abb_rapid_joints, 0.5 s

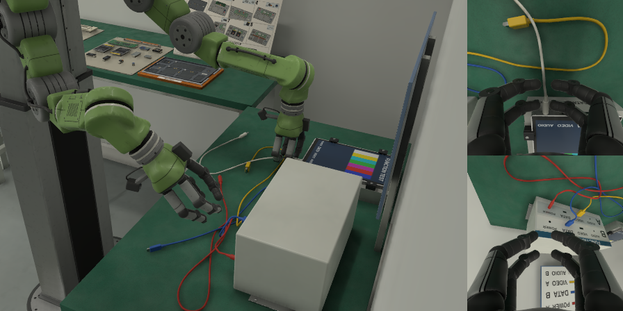R joints 29 -17 41 90 63 -102 -104, 539 -302 191, 62 25 -74, -37 93 0, 19, tips 18 -18 146, 18 17 146, -18 18 147, -18 -18 146. L joints -6 8 39 41 33 -105 -51, 559 147 40, 2 0 -100, 1 100 0, 13, tips 18 15 130, 18 -13 130, -18 -15 130, -18 15 130. Torso joints 826. Base. Camera 859 -959 769, -32 78 -54, 91 40 3
T_ROB_R: MoveAbsJ [29.0,-17.3,40.7,89.9,63.2,-102.0,-104.2], vmax, fine, tool0;
T_ROB_R: g_MoveTo 19.4;
T_ROB_R: Set_thumb [18.5,-18.1,146.3];
T_ROB_R: Set_index [18.4,17.4,146.4];
T_ROB_R: Set_middle [-18.4,17.6,146.6];
T_ROB_R: Set_ring [-18.4,-17.6,146.3];
T_ROB_L: MoveAbsJ [-6.1,8.0,39.5,40.5,33.1,-105.1,-51.4], vmax, fine, tool0;
T_ROB_L: g_MoveTo 12.9;
T_ROB_L: Set_thumb [18.4,15.4,130.4];
T_ROB_L: Set_index [18.4,-13.5,129.9];
T_ROB_L: Set_middle [-18.4,-14.5,130.1];
T_ROB_L: Set_ring [-18.4,15.3,130.2];
Set_torso [826.3];
Set_base [0.0,0.0,0.0];

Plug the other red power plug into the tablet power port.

T_ROB_R: MoveAbsJ [29.0,-17.4,40.8,89.9,63.2,-102.0,-104.2], vmax, fine, tool0;
T_ROB_R: g_MoveTo 19.8;
T_ROB_R: Set_thumb [18.5,-18.2,146.3];
T_ROB_R: Set_index [18.4,17.7,146.5];
T_ROB_R: Set_middle [-18.4,17.9,146.7];
T_ROB_R: Set_ring [-18.4,-18.0,146.4];
T_ROB_L: MoveAbsJ [-6.3,3.8,44.8,43.1,35.5,-110.1,-48.5], vmax, fine, tool0;
T_ROB_L: g_MoveTo 18.9;
T_ROB_L: Set_thumb [18.4,17.6,130.6];
T_ROB_L: Set_index [18.4,-18.0,130.6];
T_ROB_L: Set_middle [-18.4,-17.9,130.5];
T_ROB_L: Set_ring [-18.4,17.4,130.4];
Set_base [0.1,0.0,0.0];
